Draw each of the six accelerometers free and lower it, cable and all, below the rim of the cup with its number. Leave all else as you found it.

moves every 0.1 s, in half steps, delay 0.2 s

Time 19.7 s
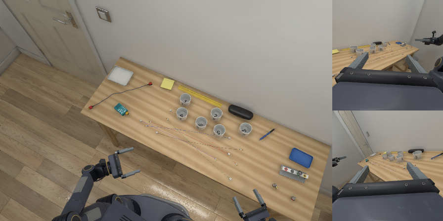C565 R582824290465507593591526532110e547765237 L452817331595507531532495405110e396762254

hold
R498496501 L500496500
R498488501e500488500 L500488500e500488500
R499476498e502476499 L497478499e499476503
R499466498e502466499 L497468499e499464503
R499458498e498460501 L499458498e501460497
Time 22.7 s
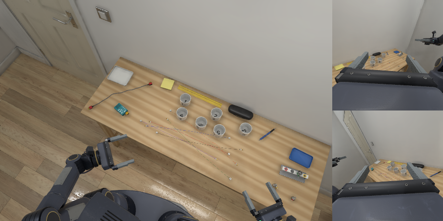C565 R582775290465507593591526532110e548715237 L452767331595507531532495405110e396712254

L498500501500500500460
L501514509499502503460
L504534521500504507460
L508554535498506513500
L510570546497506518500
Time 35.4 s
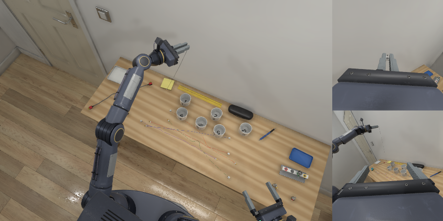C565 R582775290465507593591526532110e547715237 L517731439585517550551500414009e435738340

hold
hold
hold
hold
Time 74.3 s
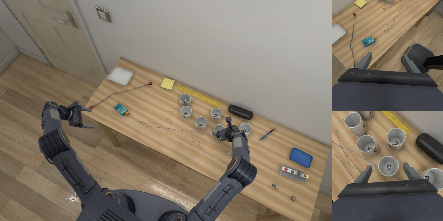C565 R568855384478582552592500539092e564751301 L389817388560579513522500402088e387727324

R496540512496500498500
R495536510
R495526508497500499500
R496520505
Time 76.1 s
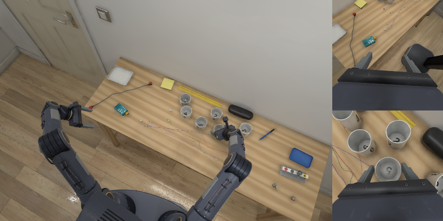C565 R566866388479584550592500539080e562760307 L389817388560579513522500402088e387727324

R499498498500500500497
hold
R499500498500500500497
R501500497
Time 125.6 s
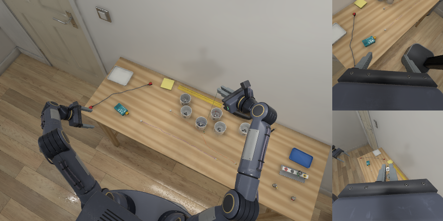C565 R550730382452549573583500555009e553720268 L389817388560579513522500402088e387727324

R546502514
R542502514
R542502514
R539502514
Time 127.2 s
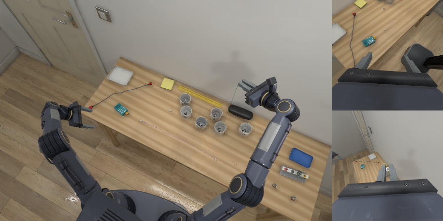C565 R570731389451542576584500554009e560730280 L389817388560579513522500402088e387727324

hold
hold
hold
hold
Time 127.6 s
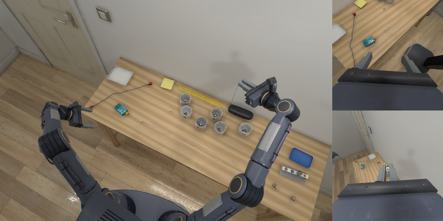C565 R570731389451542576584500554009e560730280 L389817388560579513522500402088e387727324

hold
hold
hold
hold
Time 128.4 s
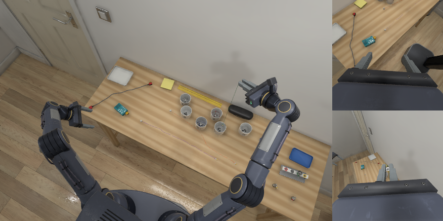C565 R571732390450539577584500554009e561731280 L389817388560579513522500402088e387727324

R532542513
R506540501
R470526481
R441516466
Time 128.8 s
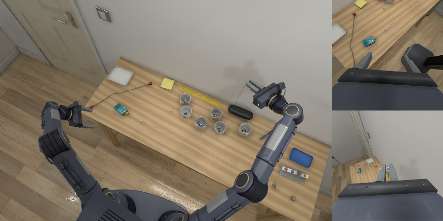C565 R581743395448531580584500554009e568740284 L389817388560579513522500402088e387727324

R432510458
R438510465
R464510480
R486514492
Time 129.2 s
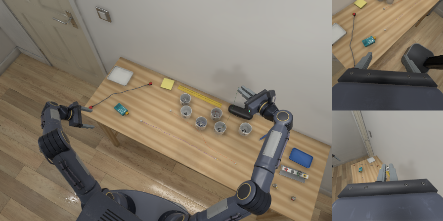C565 R571747390448531580584500554009e565731273 L389817388560579513522500402088e387727324

R507526500
R515536505
R515544505496502498500
R508542502492504495500
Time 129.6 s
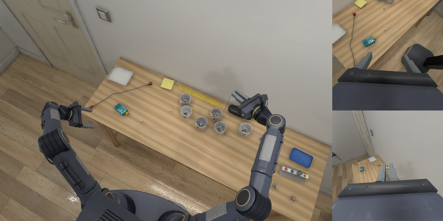C565 R567751388448531580584500554009e564729270 L389817388560579513522500402088e387727324

R504538500492504495500
R503534498492504495500
R504534500492504495500
R504532500493504497500
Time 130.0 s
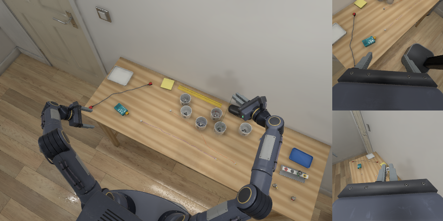C565 R569761389451536580585500552009e565730271 L389817388560579513522500402088e387727324

R502532499493504497500
R501532497495506496500
R501530497494506494500
R501530497492504495500
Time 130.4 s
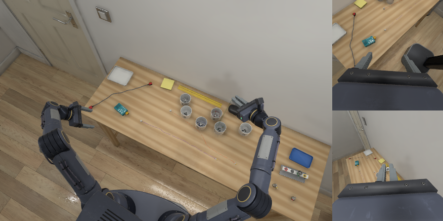C565 R570767389454541579587500550009e565731272 L389817388560579513522500402088e387727324

R501530497493504497500
R501532497493504497500
R501532497493504497500
R498532497493504497500
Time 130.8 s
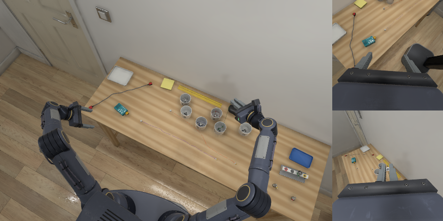C565 R570774389458546579588500547009e565730272 L389817388560579513522500402088e387727324

R495532496492504495500
R495530496492504495500
R497530495493504497500
R497532495493504497500
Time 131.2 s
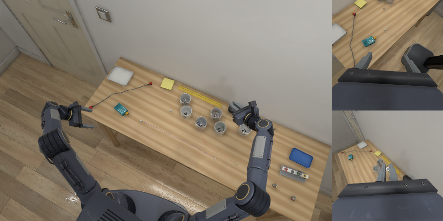C565 R570782389462552577590500544009e564730274 L389817388560579513522500402088e387727324

R495532496493504497500
R495532496493504497500
R497534495492506495500e503506505
R497536495492506495500e503506508
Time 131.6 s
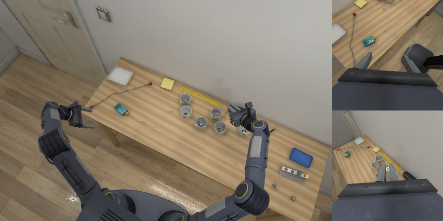C565 R569788389465556576591500542009e564730275 L389817388560579513522500402088e387727324

R498540497491506496500
R499546498491506496500
R501554497488506496500
R501560497487508494500
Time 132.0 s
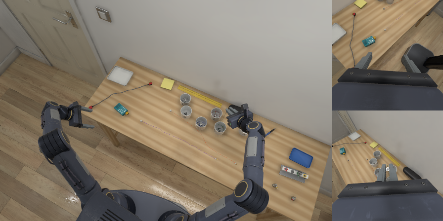C565 R568797388470561573593500538009e563731276 L389817388560579513522500402088e387727324

R499564498487508494500
R498566497485508495500
R501570497485510495500
R499568498485510495500
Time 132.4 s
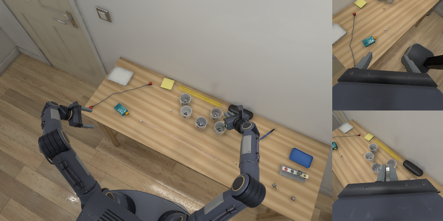C565 R568810389476569569594500533009e562733281 L389817388560579513522500402088e387727324

R501570497483510496500
R502568499485510495500
R501570497485508495500
R501568497483508496500
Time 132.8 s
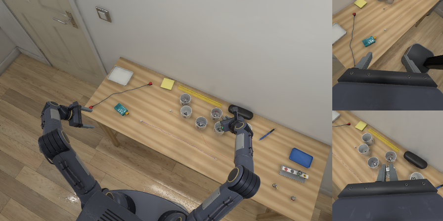C565 R568825389483577562596500526009e560736290 L389817388560579513522500402088e387727324

R499570498483510496500
R500570500483510496500
R499570503483508496500
R499568506483508496500
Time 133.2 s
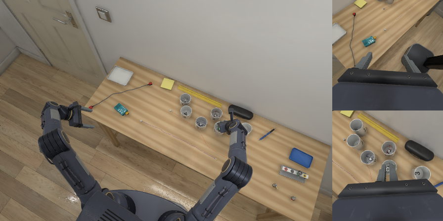C565 R568840389489584553598500520009e556741299 L389817388560579513522500402088e387727324

R499552506489506497500
R499530503
R502512499
R502502499500500500500
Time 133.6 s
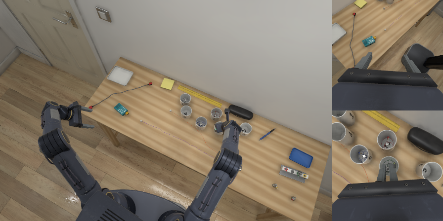C565 R568854390493590544599500515009e551749309 L389817388560579513522500402088e387727324

hold
hold
R500518504490500499500
R500536512482500497500
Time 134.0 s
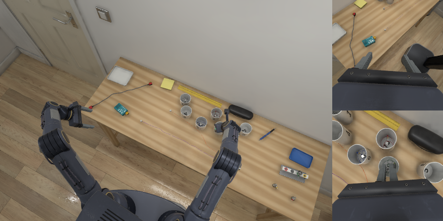C565 R568856390494590543599500514009e551751310 L389817388560579513522500402088e387727324

R499546510481500495500
R501542502486500497500
R501534497493500500500
R501526497
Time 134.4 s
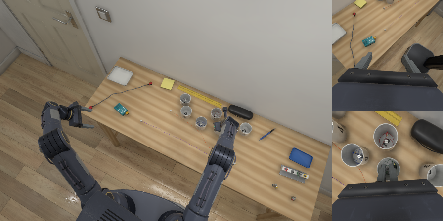C565 R568863392495594534599500514009e546758317 L389817388560579513522500402088e387727324

R501516497
R499506498500500500507
hold
hold
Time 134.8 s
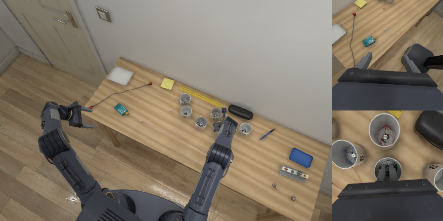C565 R568869392495595531599500514009e546763319 L389817388560579513522500402088e387727324

hold
hold
hold
hold
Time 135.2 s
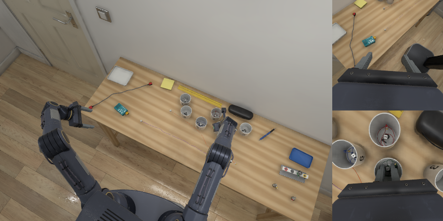C565 R568869392495595530599500514016e546763319 L389817388560579513522500402088e387727324

hold
R501476494
R503452489502500499500
R504430483e505448474
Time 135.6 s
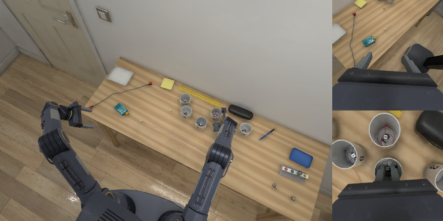C565 R568869392495595530599500514016e545762319 L389817388560579513522500402088e387727324

R506424475501496502500e509444466
R515434460505488504500
R523456446509480506510
R532480433512476509500
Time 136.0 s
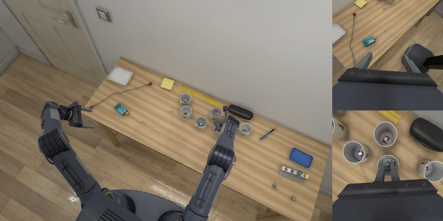C565 R569854388494595532599500517016e548749311 L389817388560579513522500402088e387727324

R535494427514472510500
R535502424515470509500
R535506424515468509500
R534508422515468509500
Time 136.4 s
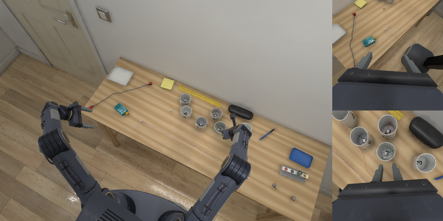C565 R576850374482591538594504535026e563745296 L389817388560579513522500402088e387727324

R534508422515468509500
R534508422515468509500
R533508421515470509500
R535510420515470509500
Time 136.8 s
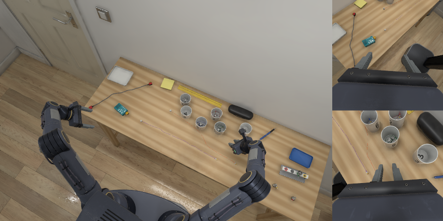C565 R582852360469585542584504554026e574748285 L389817388560579513522500402088e387727324

R534510422515468509500
R530514427514470510500
R524520436512474509500
R508536460509482506500
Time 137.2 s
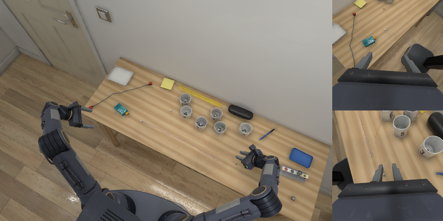C565 R590854343454578543570502572026e583754272 L389817388560579513522500402088e387727324

R497550480504490502500
R488550500503496501500
R489538505e510534505
R492522503500500500500e507522503
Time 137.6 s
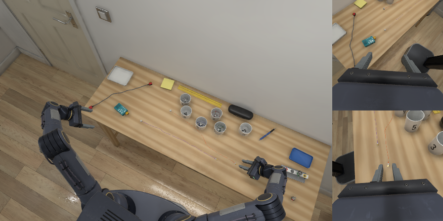C565 R592862334444573540559500581026e589763269 L389817388560579513522500402088e387727324

R497506499
hold
hold
hold
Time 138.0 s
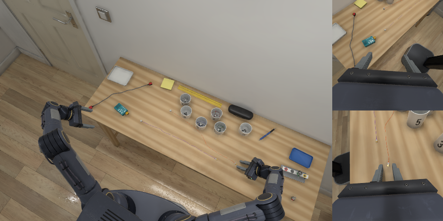C565 R591867335444572540558500581026e590768269 L389817388560579513522500402088e387727324

hold
R491508505497500495500
R482520513495502491500
R479522515492502491500
R481520512493502493500
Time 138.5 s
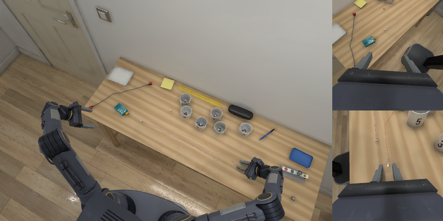C565 R590869336446574539558500581026e589767271 L389817388560579513522500402088e387727324

R486514508496502493500
R491510505497500495500
R495504503498500497500
hold
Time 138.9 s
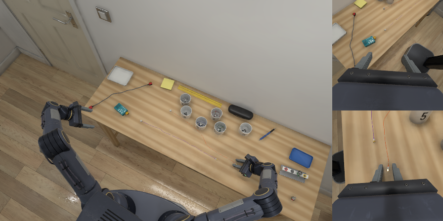C565 R586873339450579537560500580026e588767275 L389817388560579513522500402088e387727324

hold
R499498498500500500474
hold
hold
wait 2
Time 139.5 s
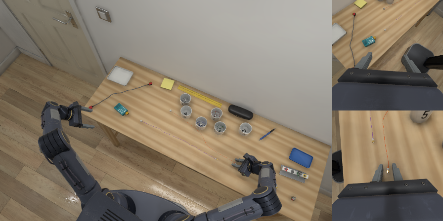C565 R586873339451579536560500580026e587767275 L389817388560579513522500402088e387727324

hold
hold
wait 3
R499474498
R499444498
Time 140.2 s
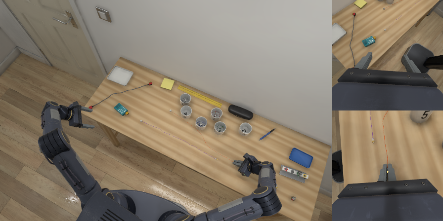C565 R586873339451579536560500580003e587767275 L389817388560579513522500402088e387727324

R501420497500502500500
R500408496501502502500
R500402496501504502500
R501400497501504502500
